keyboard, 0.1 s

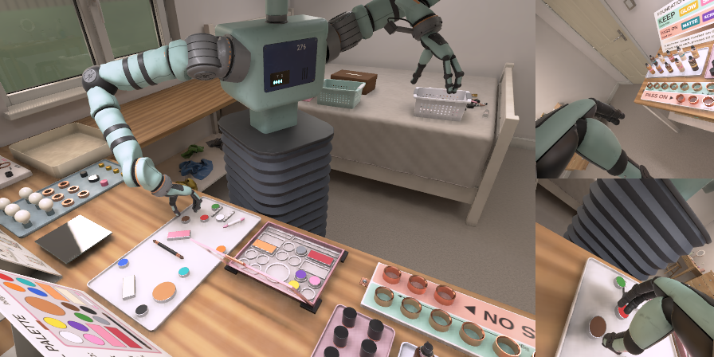R -276 593 769, 1 100 -1, 88 -1 47, 38, tips 13 14 105, 20 65 105, 5 65 105. L 387 232 763, 0 100 0, -52 0 85, 81, tips 13 10 103, 18 -89 104, 3 -90 105. Base. Camera 642, -2 53 84, 100 4 0

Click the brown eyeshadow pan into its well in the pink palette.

R> a3 w1 x1
